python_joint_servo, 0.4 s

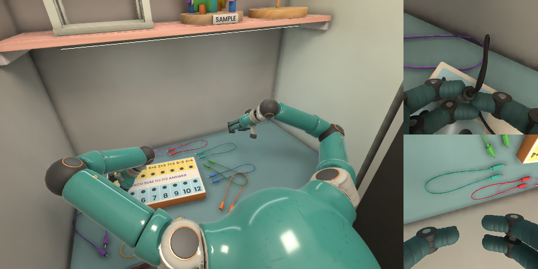R joints 94 74 -29 124 69 -88 -18, 572 -179 192, 66 20 -72, -1 96 26, 22, tips 0 -20 129, 12 19 131, -12 19 131. L joints 143 77 -121 110 76 -100 -103, 515 418 71, 5 73 -68, 94 21 28, 0, tips 0 8 129, 12 -14 132, -12 1 127. Torso joints 300. Base. Camera -167 269 716, 79 -30 -54, -37 -93 -4
right.servo_j([1.637, 1.296, -0.500, 2.170, 1.199, -1.537, -0.317])
right.gripper.move(0.022)
right.move_thumb(0.000, -0.020, 0.129)
right.move_index(0.012, 0.019, 0.131)
right.move_middle(-0.012, 0.019, 0.131)
left.servo_j([2.497, 1.337, -2.118, 1.923, 1.328, -1.752, -1.803])
left.gripper.move(0.000)
left.move_thumb(0.000, 0.008, 0.129)
left.move_index(0.012, -0.014, 0.132)
left.move_middle(-0.012, 0.001, 0.127)
torso.move(0.300)
base.move(0.000, 0.000, 0.000)

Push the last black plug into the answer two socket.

right.servo_j([1.635, 1.296, -0.501, 2.171, 1.198, -1.536, -0.316])
left.servo_j([2.472, 1.297, -2.104, 1.828, 1.329, -1.731, -1.853])
left.move_thumb(0.000, -0.004, 0.120)
left.move_index(0.012, 0.007, 0.118)
left.move_middle(-0.012, 0.007, 0.123)
